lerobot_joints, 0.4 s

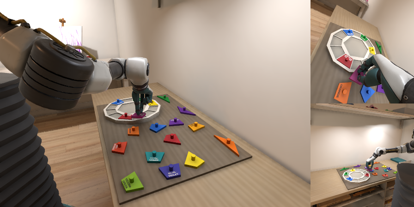R joints -15 61 110 61 -50 1, 391 -416 79, -8 4 -100, 96 29 -6, 5, tips 15 37 125, 24 56 126, 6 57 125, -10 41 64, -21 39 57. Torso joints 357. Base. Camera -221 -748 407, 85 35 -39, 37 -93 -3
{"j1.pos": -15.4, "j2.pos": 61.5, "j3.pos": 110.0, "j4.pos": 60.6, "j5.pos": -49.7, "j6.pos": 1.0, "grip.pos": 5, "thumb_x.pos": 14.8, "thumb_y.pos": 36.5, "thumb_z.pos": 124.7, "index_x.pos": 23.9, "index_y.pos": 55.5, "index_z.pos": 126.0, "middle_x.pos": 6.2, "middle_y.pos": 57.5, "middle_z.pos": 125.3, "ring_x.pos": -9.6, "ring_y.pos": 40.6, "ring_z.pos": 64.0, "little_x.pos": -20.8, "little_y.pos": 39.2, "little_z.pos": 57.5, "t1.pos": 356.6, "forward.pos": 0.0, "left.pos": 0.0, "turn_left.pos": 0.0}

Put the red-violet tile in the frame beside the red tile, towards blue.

{"j1.pos": 6.5, "j2.pos": 43.8, "j3.pos": 100.8, "j4.pos": 77.9, "j5.pos": -83.9, "j6.pos": -49.8, "grip.pos": 0, "thumb_x.pos": 14.8, "thumb_y.pos": 39.9, "thumb_z.pos": 124.2, "index_x.pos": 23.3, "index_y.pos": 53.1, "index_z.pos": 125.2, "middle_x.pos": 6.1, "middle_y.pos": 56.2, "middle_z.pos": 124.7, "ring_x.pos": -9.6, "ring_y.pos": 40.6, "ring_z.pos": 64.0, "little_x.pos": -20.5, "little_y.pos": 39.2, "little_z.pos": 57.3, "t1.pos": 356.6, "forward.pos": 0.1, "left.pos": 0.0, "turn_left.pos": 0.0}
